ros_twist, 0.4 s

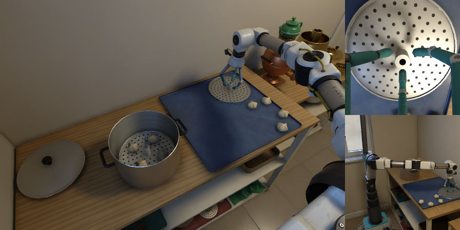R 736 -481 42, 10 -4 -99, -50 -87 -1, 43, tips 0 -28 199, 24 14 199, -24 14 199. Base. Camera 72 262 799, 61 -33 -72, -51 -86 -4

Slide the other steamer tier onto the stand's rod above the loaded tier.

twist: {linear: {x: 0.000, y: 0.000, z: 0.000}, angular: {x: 0.00, y: 0.00, z: 0.00}}
gripper: {position: 0.029}
thumb: {thumb_x: 0.000, thumb_y: 0.018, thumb_z: 0.000}
index: {index_x: -0.018, index_y: -0.011, index_z: 0.000}
middle: {middle_x: 0.018, middle_y: -0.011, middle_z: 0.000}
cmd_vel: {linear: {x: 0.000, y: 0.000}, angular: {z: 0.000}}
